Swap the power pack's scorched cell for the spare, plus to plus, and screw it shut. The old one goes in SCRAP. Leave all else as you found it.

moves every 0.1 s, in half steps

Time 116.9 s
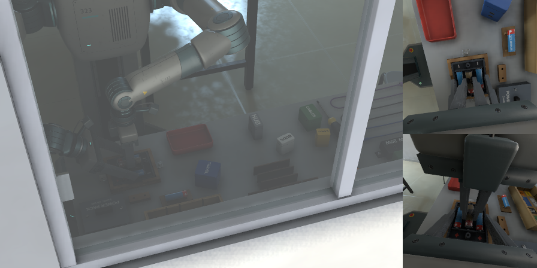C545 R445857572574564523529501404090e314801577 L443854572500600500529500404017e515767612

R496500501 L515438508
R492486499 L527428520e526456524
R483462496 L552432537e552456539
R475434494 L575448556e576466551
R474420492503504504500 L597470570e596480563
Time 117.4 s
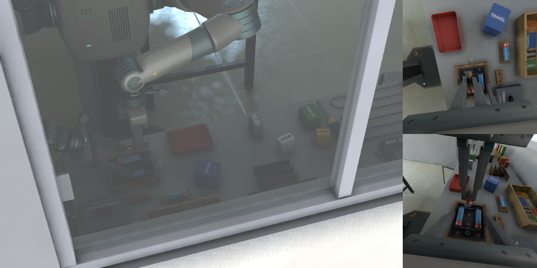C545 R442851571573564522528501404090e312798578 L452842578500600499529499404017e523759619

R482420490511512508460 L611486579e608492571
R498436484525528521460 L617494582e611496581
R513456480541544530460 L620498583
R533476475553562541480 L613502580
R544490471562576549500e596406468 L604508576
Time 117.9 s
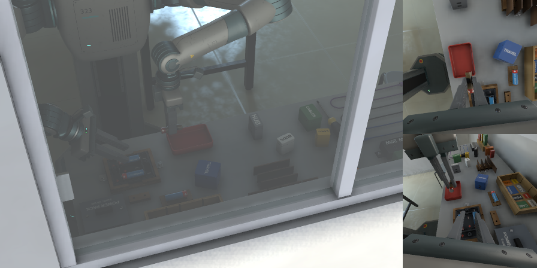C545 R443840567566572520500527404030e315785576 L476841594500600499529499404017e545757636

R552498468564590553500 L586524562
R554502468563598555500 L566538549
R556502465559604554500 L541550530
R556502465554608553500 L521554517
R554500466548612552500e646406503 L507546507e505524495
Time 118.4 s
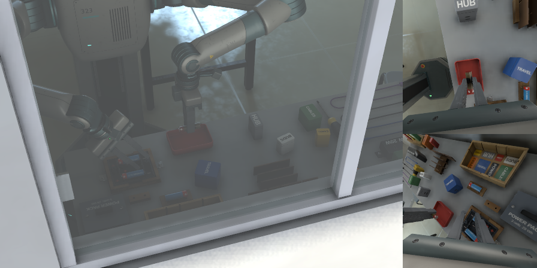C545 R455841560547587515428548449030e340765572 L487850602500600500529500404017e556763646

R554500466544616550500e651412512 L501534504
R554500466537618547500e657420521 L498516502
R554500466531620546500
R554498466525622545500
R554496466520624541500
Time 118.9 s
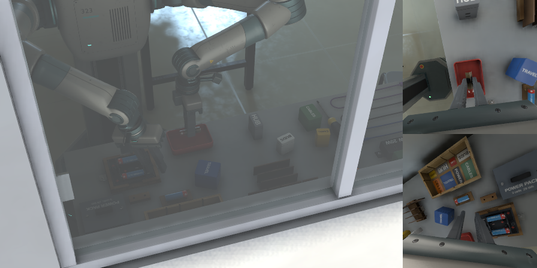C545 R467842552524597508408520534030e372749576 L487853602500600500529500404017e557765645

R554498466514624540500e651498536
R552498466508624537500e640528528
R546506471503612532500e620548521
R537514476498594527500e602556517 L498498500
R526524484497568519500
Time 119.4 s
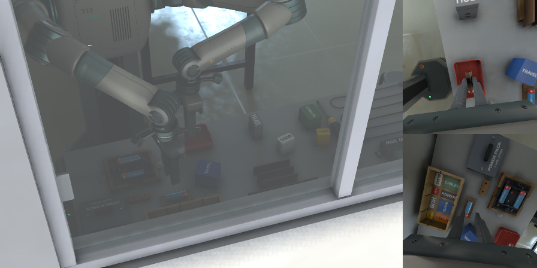C545 R477843546503600502458500591030e399752582 L487853602500600500529500404017e557765645

R515530492498542510500
R505528495499522504500
R500522498
R498512500498502500500
hold
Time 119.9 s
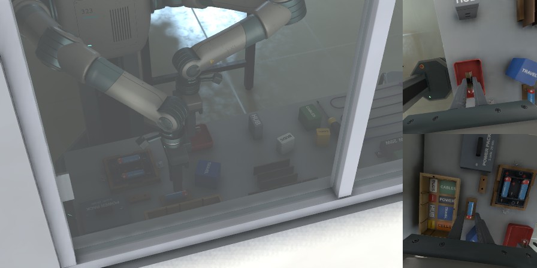C545 R478848545500600500471500596030e405757583 L487853602500600500529500404017e557765645

hold
hold
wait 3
R494498501 L496498501
R492498501 L494498501
hold
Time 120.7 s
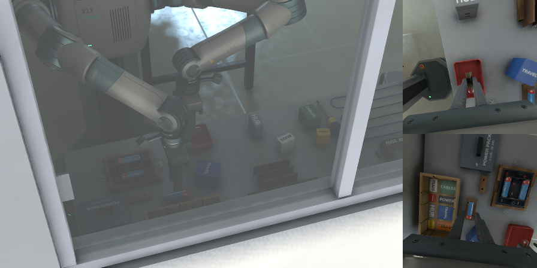C545 R478848545500600500471500596030e405757583 L487853602500600500529500404017e556765645

hold
hold
hold
R498504502 L498504500
R498512502 L498512500
R498526502e502532490 L496524501
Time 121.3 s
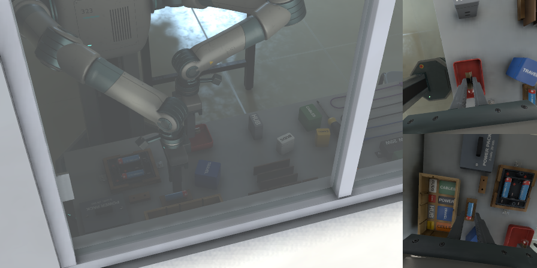C545 R478849545500600500471500596030e405757583 L487855602500600500529500404017e556766645

R498538502e500544484 L496534503
R496546503 L498536502
R496548503 L498532500
R499542504500500500500 L498524500
R499536504 L498516500
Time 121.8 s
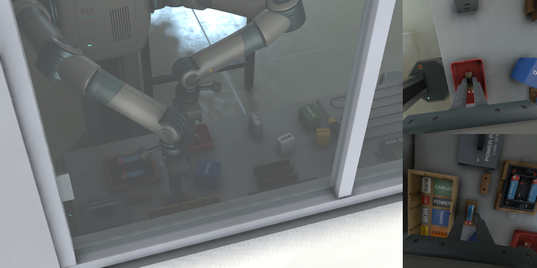C545 R478859545500600500471500596030e404764581 L486862602500600500529500404017e556770643

R498526502
R498516502 L496502503
R498508502
R498504502500500500470 L498502502500500500513
L498502502
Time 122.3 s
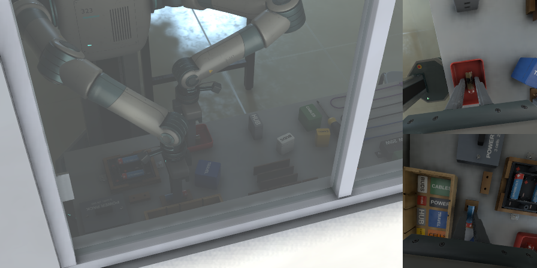C545 R478862545500600500471500596017e405766580 L486862602500600500529500404030e556770643

hold
hold
hold
hold
R496496501
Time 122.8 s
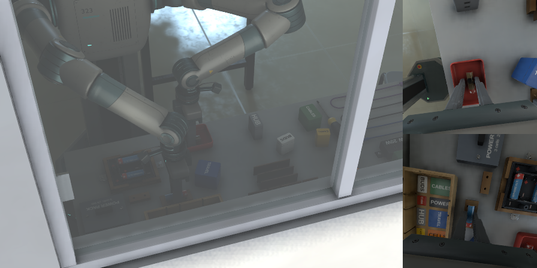C545 R478862545500600500471500596017e405766580 L486862602500600500529500404030e556771643

R496486501 L498490500
R498468500 L498478500
R498440502 L496456503
R497416505500496500500 L496436503
R489408508500480500500 L496422503e498456514
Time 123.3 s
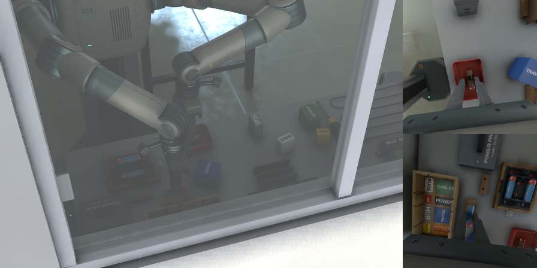C545 R478852545500600500469500595017e404762581 L486855602500600500529500404030e556768644

R480418515500460500500 L498420502e496454515
R469440523500428500500 L498428500
R458464530500400500500 L498438500
R451482538502378500500 L498454500
R447494540502366500500 L498470502
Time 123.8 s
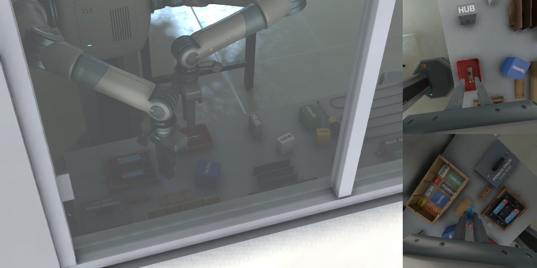C545 R472843550500600500426500568017e395754580 L486843602500600500529500404030e556760647

R444498543500358500500 L498484502
R444500545500356500500
R442500545500354500500
R442500545502354500500e435512481
R442500545502354500500
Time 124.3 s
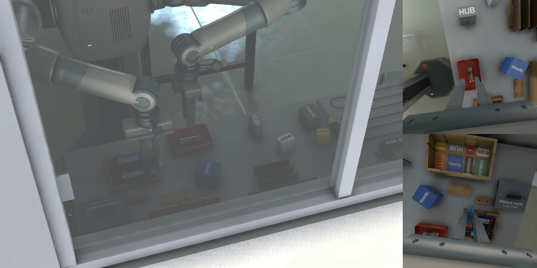C545 R459843559500600500407500462017e379755575 L486841602500600500529500404030e556759648

R442500545502356500500
R444500545500356500500
R444502543500356500500
R446504542500362502500
R449510540500372502500e452524489
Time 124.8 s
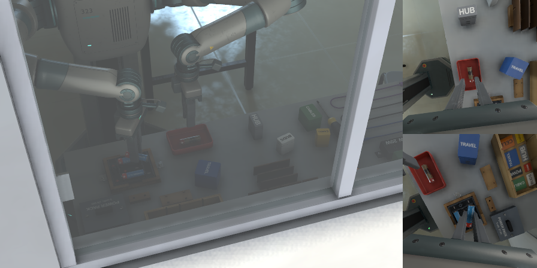C545 R448844568500600499484499401017e366758572 L486841602500600500529500404030e556759648

R460520532500394500500e466524491
R469532523500422500500 L498498502
R480540515502452500500
R489542508
R497534505
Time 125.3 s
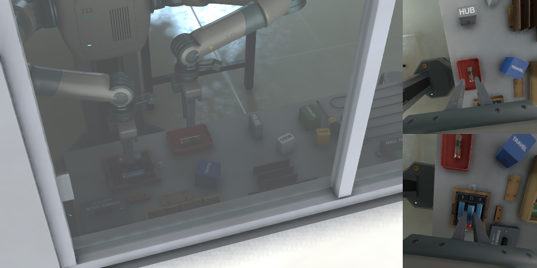C545 R443851571500600500528500404017e360764570 L486841602500600500529500404030e556759648

R498524502
R498512502
R498504502498500500500
hold
hold
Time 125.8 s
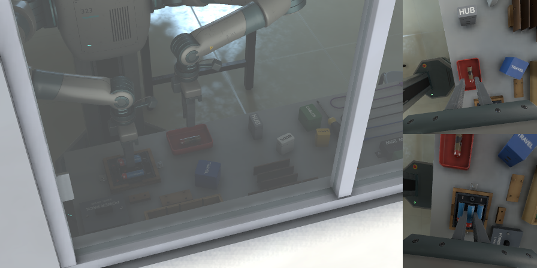C545 R443854572500600500528500404017e361765570 L486841602500600500529500404030e556759648

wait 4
R500498502
hold
hold
hold
R498500500
R498504500
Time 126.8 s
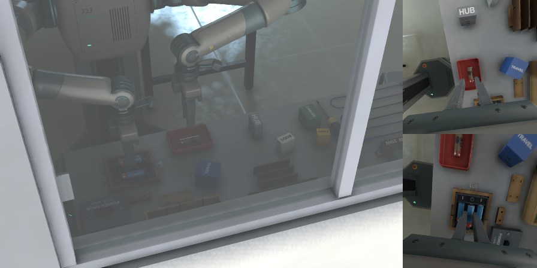C545 R444854572500600500528500404017e361765570 L486841602500600500529500404030e556759648

R496510501
R496514501502498500500
R496516503
R498518502
R498518502
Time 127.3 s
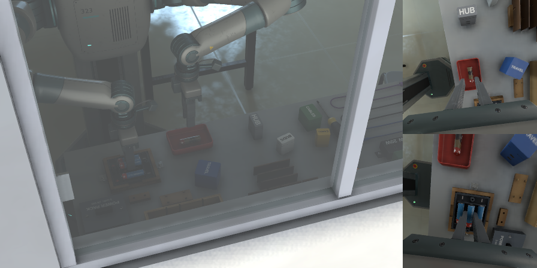C545 R443857571500600501529501404017e361768569 L486841602500600500529500404030e556759648

R498516502
R498516500
R498516500
R498518500
R498520502 L498498500
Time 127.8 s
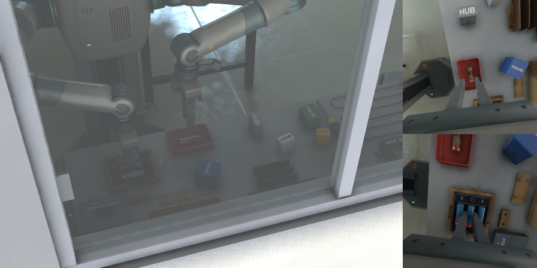C545 R443860571500600501529500404017e361770569 L486841602500600500529500404030e556759648

R498516502
R498514502
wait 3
R498506502
R498500502
hold
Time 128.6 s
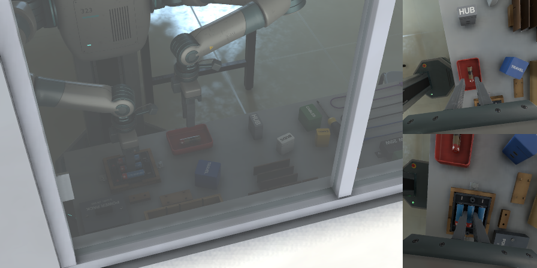C545 R443860571500600500529500404017e361770569 L486841602500600500529500404030e556759648

R498500502500500500510
R498500502500500500504
R498498502
R498494502
R498486502
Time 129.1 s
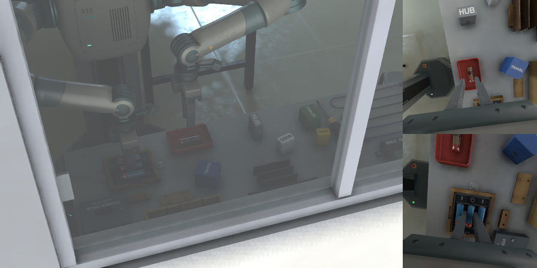C545 R443860571500600501529501404021e361770569 L486841602500600500529500404030e556759648

R498472502
R496460501
R494442501500496498500
R490426499501490494539e471466508
R479412497502472486500e441466511
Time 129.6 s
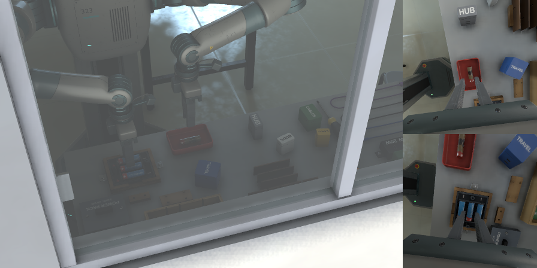C545 R443850571502600501533500405044e359765570 L486841602500600500529500404030e556759648

R467400493503454477500 L496498501500500500506
R452392491501438467500 L491498493
R444386488500428462500 L481500481
R437384487496422458500 L466502461
R437384487492420457500 L451504441
